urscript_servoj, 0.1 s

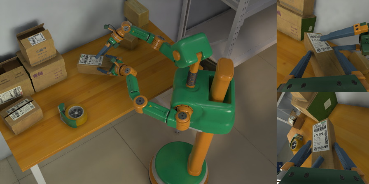R joints 92 42 -59 49 -89 74 22, 574 -237 141, 60 40 -69, -10 -82 -56, 80. L joints 85 -13 -80 59 -152 46 83, 544 -193 132, 77 -52 -36, -37 -83 41, 80. Torso joints 601. Camera 170 1090 1513, 8 -62 -78, -99 -16 3
servoj([1.6009, 0.7289, -1.0286, 0.8480, -1.5511, 1.2913, 0.3755]) # right
rq_move(0) # right
servoj([1.4864, -0.2292, -1.4027, 1.0286, -2.6503, 0.7948, 1.4546]) # left
rq_move(0) # left
set_torso([0.601])

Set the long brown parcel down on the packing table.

servoj([1.5706, 0.7918, -1.0148, 0.9608, -1.5280, 1.2904, 0.4304]) # right
servoj([1.4776, -0.2205, -1.4019, 1.0742, -2.6599, 0.7819, 1.4589]) # left
